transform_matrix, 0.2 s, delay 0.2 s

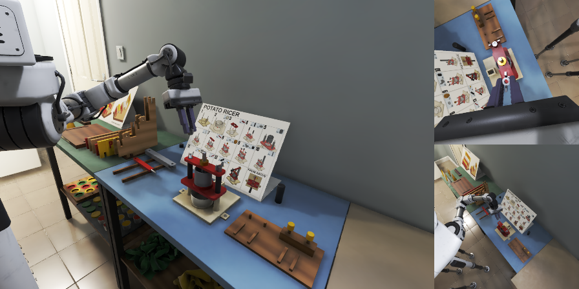R 583 -137 253, -17 -39 -91, -91 40 0, 15. Base. Camera 66 -458 456, 85 37 -38, 42 -91 6
matrix: -0.367 -0.915 -0.170 0.583 -0.830 0.404 -0.385 -0.137 0.421 -0.001 -0.907 0.253; gripper: 0.015
base: 0.000 0.000 0.000

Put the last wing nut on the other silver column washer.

matrix: -0.367 -0.915 -0.170 0.583 -0.830 0.404 -0.385 -0.137 0.421 -0.001 -0.907 0.196; gripper: 0.000
